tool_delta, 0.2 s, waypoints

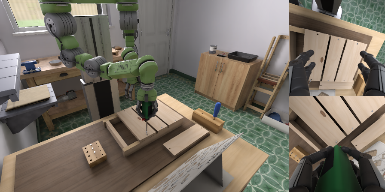R 9 469 604, -1 100 -1, 100 0 -10, 19, tips 20 -16 144, 18 18 146, -18 17 145, -18 -17 145. L -56 482 846, 11 99 11, 67 -16 73, 119, tips 19 68 147, 18 -67 147, -18 -67 146, -18 68 146. Base. Camera 700, -1 52 86, 100 1 0

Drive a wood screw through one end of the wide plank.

R500500498500500500485t498535476i500447458m500449458r500551458 L501500500500500500499i500500500m500500500r500500500 B500500500
